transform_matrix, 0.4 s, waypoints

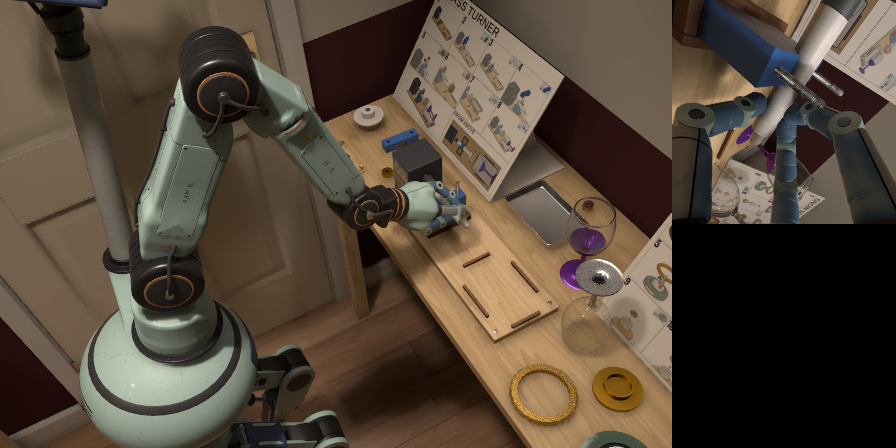R 496 -47 98, 82 4 -58, 58 0 82, 10, tips 0 -25 146, 6 5 144, -5 5 146. Base. Camera 30 -799 1101, 19 63 -75, 90 -42 -13
matrix: -0.029 0.577 0.816 0.496 0.999 -0.005 0.039 -0.047 0.026 0.816 -0.577 0.098; gripper: 0.010; thumb: 0.000 -0.025 0.146; index: 0.006 0.005 0.144; middle: -0.005 0.005 0.146
base: 0.000 0.000 0.000

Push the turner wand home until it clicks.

matrix: -0.026 0.577 0.816 0.496 0.999 -0.005 0.036 -0.045 0.024 0.817 -0.577 0.098; gripper: 0.000; thumb: 0.000 -0.023 0.145; index: 0.002 0.003 0.142; middle: -0.002 0.003 0.144
